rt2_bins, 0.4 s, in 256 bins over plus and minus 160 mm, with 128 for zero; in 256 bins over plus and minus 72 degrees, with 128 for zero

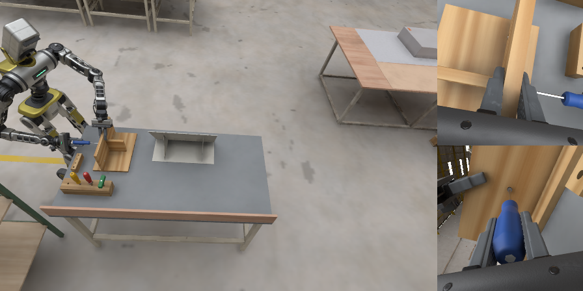R 415 -198 87, 94 33 -2, 16 -50 -85, 27. L 566 -151 151, 20 -56 -80, -95 -33 0, 16. Base. Camera 1452 -892 1437, -12 60 -79, 94 31 10

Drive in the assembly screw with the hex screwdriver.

0 130 129 129 128 128 128 255 128 128 128 128 128 128 255 128 128 128
